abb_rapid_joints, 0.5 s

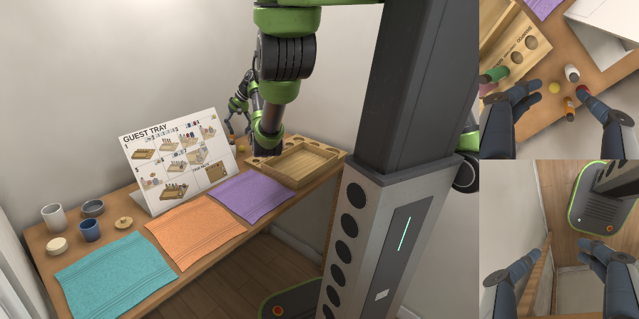R joints 9 -51 133 -38 -65 -108, 168 -297 -13, 0 0 -100, -34 94 0, 55, tips 0 -37 146, 12 36 147, -12 36 147. L joints -18 26 93 -42 -108 -113, 601 128 144, 0 0 -100, 41 91 0, 52, tips 0 35 146, 12 -34 146, -12 -34 146. Torso joints 638. Base. Camera -519 574 677, 81 -32 -50, -38 -93 -2
T_ROB_R: MoveAbsJ [8.9,-51.5,133.3,-38.1,-65.4,-107.7], vmax, fine, tool0;
T_ROB_R: g_MoveTo 55.2;
T_ROB_R: Set_thumb [0.0,-36.7,145.7];
T_ROB_R: Set_index [11.5,35.6,146.6];
T_ROB_R: Set_middle [-11.5,35.6,146.6];
T_ROB_L: MoveAbsJ [-17.7,25.6,93.0,-41.9,-107.6,-113.4], vmax, fine, tool0;
T_ROB_L: g_MoveTo 52.0;
T_ROB_L: Set_thumb [0.0,35.2,145.5];
T_ROB_L: Set_index [11.5,-33.7,146.1];
T_ROB_L: Set_middle [-11.5,-34.1,146.4];
Set_torso [637.8];
Set_base [0.0,0.0,0.0];

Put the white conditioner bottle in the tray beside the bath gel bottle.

T_ROB_R: Set_thumb [0.0,-37.0,145.7];
T_ROB_R: Set_index [11.5,35.6,146.2];
T_ROB_R: Set_middle [-11.5,35.6,146.2];
T_ROB_L: MoveAbsJ [-14.3,25.0,89.4,-41.4,-105.2,-109.8], vmax, fine, tool0;
T_ROB_L: g_MoveTo 52.5;
T_ROB_L: Set_thumb [0.0,35.4,145.5];
T_ROB_L: Set_index [11.5,-34.0,146.1];
T_ROB_L: Set_middle [-11.5,-34.3,146.4];
Set_base [0.0,0.1,0.0];
